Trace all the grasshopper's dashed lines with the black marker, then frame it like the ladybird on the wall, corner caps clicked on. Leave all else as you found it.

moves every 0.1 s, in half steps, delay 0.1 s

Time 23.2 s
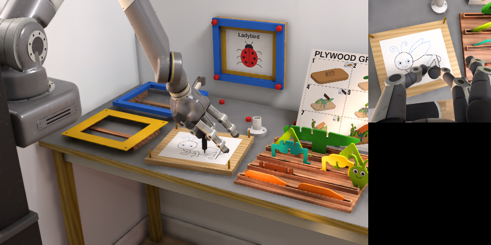C524 R504685633531589533578495438009t500483675i530594676m500515677r470594676e437536621

hold
R500502500
hold
hold
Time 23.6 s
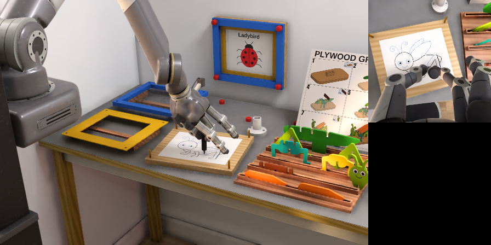C524 R503686633531589533578495438009t500483675i530594676m500515677r470594676e437537622

R498500502
R498500504
R498502506
R500502506
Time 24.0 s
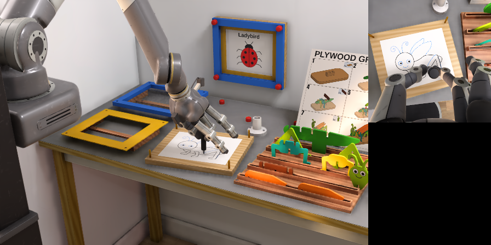C524 R503686634531589533578495438009t500483675i530594676m500515677r470594676e437537622

R503500508e504500498
R505500510e506500498
R509500509e506500498
R511502507e508502497
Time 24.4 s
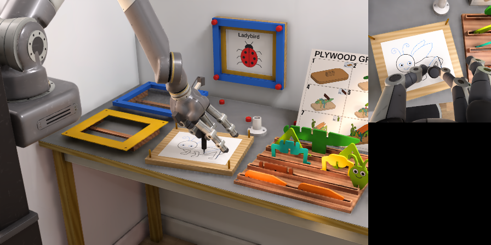C524 R504686636531589533578495438009t500483675i530594676m500515677r470594676e437537622

R512502505e508502497
R512500505e508502497
R513500507e508502497
R513500507e508502497
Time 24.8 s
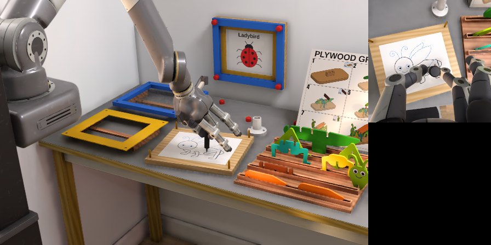C524 R507686637531589533578495438009t500483675i530594676m500515677r470594676e439537621

R512500505e510502497
R514500505e510502497
R514502505e510502497
R512500503e510502495
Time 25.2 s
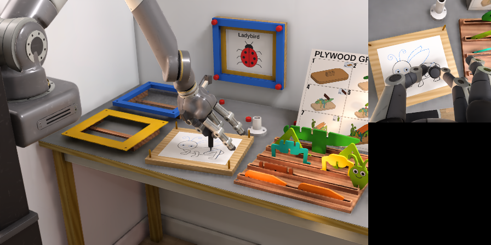C524 R509686638531589533578495438009t500483675i530594676m500515677r470594676e441537620

R512500503e510502495
R514502505e510504497
R512500503e508502497
R512500503e508502497
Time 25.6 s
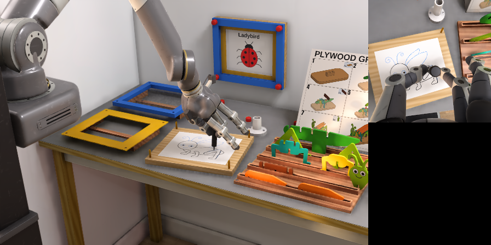C524 R512686639531589533578495438009t500483675i530594676m500515677r470594676e443538619

R514500503e510504497
R512500503e510502495
R510500499e508502495
R508500497e506502498
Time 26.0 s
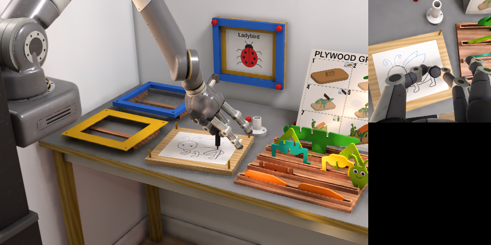C524 R515686639531589533578495438009t500483675i530594676m500515677r470594676e445538618

R508500499e504502500
R506500500e504500498
R504496498e502496496
R500492500e500492496
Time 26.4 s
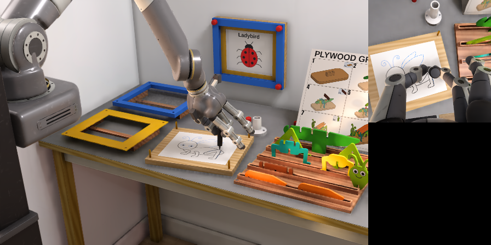C524 R516686639531589533578495438009t500483675i530594676m500515677r470594676e446538618

R491490507e490490501
R479490514e480490506
R469496519e473494510
R468500521e471498514
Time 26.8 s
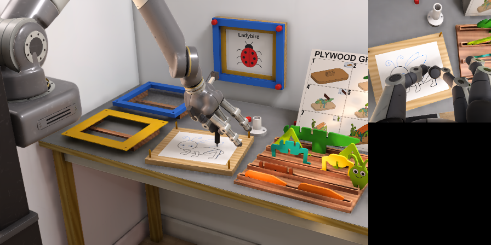C524 R512684642531589533578495438009t500483675i530594676m500515677r470594676e443536618

R473504516e477502514
R481506512e485504511
R490510505e493508509
R498508500e498508504
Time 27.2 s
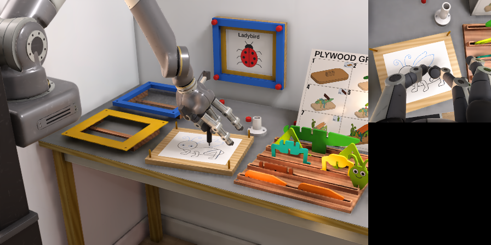C524 R508685644531589533578495438009t500483675i530594676m500515677r470594676e439536620

R500506500e500504502
R500502500e500504502
hold
hold
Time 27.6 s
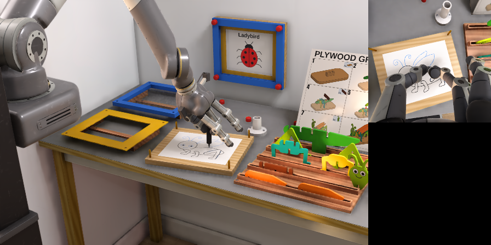C524 R508686644531589533578495438009t500483675i530594676m500515677r470594676e439538621

R508500501
R514500503
R516502505e515502493
R514500503e515502493
